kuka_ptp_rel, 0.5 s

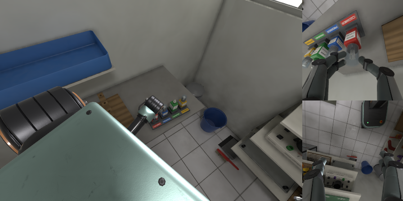R joints -6 77 124 76 -93 -57, 375 -405 367, 0 0 -100, 0 100 0, 126, tips 0 -75 146, 12 74 147, -12 74 147. L joints -11 0 112 -16 -80 -50, 440 302 174, 35 27 -90, -64 77 -1, 29, tips 0 23 145, 12 -23 146, -12 -23 147. Torso joints 924. Base. Head 40 55. Camera 108 44 875, 44 37 -82, 64 -77 0

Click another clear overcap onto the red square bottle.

R: PTP_REL {A1 0.78, A2 -1.38, A3 -0.13, A4 -0.75, A5 -1.40, A6 -0.30}
L: PTP_REL {A1 0.01, A2 0.04, A3 -2.18, A4 -0.06, A5 2.03, A6 0.60}
L: GRIP(13.6)
